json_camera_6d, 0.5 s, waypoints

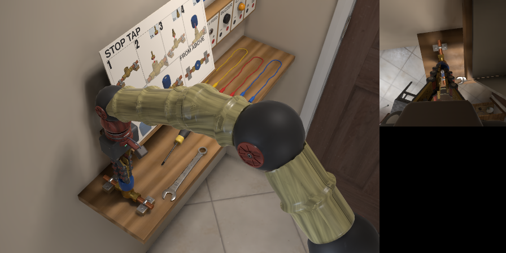R -180 130 1120, -3 66 75, 63 -57 52, 8. Camera 1040, 3 -67 -74
{"arm": {"position": [-0.180, 0.130, 1.120], "rotation": [-0.777, -0.486, 0.400, 0.629, -0.574, 0.524], "gripper": 0.008}}

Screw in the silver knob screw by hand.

{"arm": {"position": [-0.180, 0.131, 1.120], "rotation": [0.165, -0.735, 0.658, 0.986, 0.137, -0.093], "gripper": 0.008}}
